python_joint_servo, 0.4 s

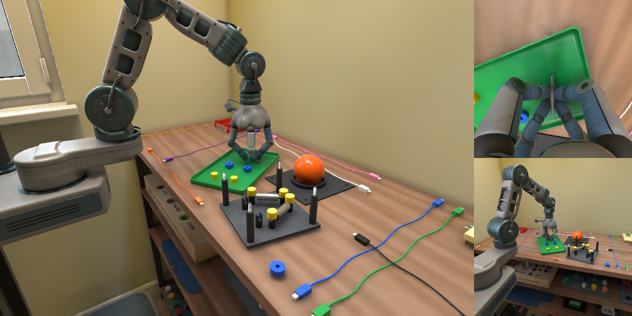R joints 6 15 18 112 0 50 15, 558 -147 22, 0 0 -100, 81 -59 0, 15, tips 0 -18 153, 15 0 153, 0 16 153, -17 0 153. Torso joints 573. Base. Camera 95 -787 345, 50 78 -38, 83 -55 -3
arm.servo_j([0.106, 0.262, 0.318, 1.958, 0.006, 0.866, 0.256])
arm.gripper.move(0.015)
arm.move_thumb(0.000, -0.018, 0.153)
arm.move_index(0.015, 0.000, 0.153)
arm.move_middle(0.000, 0.016, 0.153)
arm.move_ring(-0.017, 0.000, 0.153)
torso.move(0.573)
base.move(0.000, 0.000, 0.000)

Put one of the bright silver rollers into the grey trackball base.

arm.servo_j([0.107, 0.261, 0.275, 1.933, 0.005, 0.934, 0.256])
arm.gripper.move(0.000)
arm.move_thumb(0.000, 0.004, 0.139)
arm.move_index(-0.019, 0.000, 0.126)
arm.move_middle(0.000, -0.020, 0.125)
arm.move_ring(0.019, 0.000, 0.125)
